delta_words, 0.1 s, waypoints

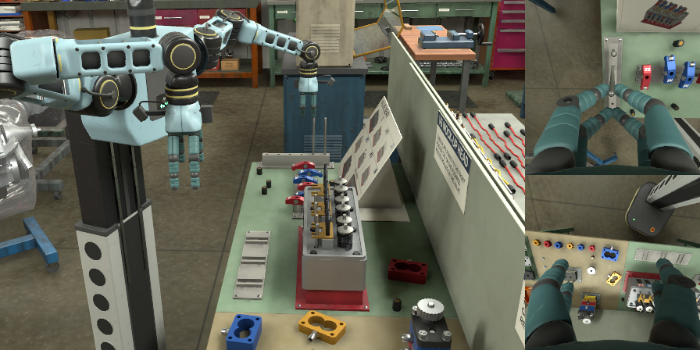R -153 432 1038, 0 100 0, -3 0 100, 112, tips 19 -66 131, 19 66 131, -19 66 131, -19 -66 131. L 146 630 1998, 0 100 0, -7 0 -100, 2, tips 19 8 131, 19 -10 131, -19 -6 130, -19 6 130. Base. Camera 831, -1 40 92, 100 2 0

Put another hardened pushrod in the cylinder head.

R left 1 near 1 cw 1t500500500i500500500m500500500r500500500 L up 34 tipaway 0 close 2t500492496i500514493m500510495r500490495 B500500500
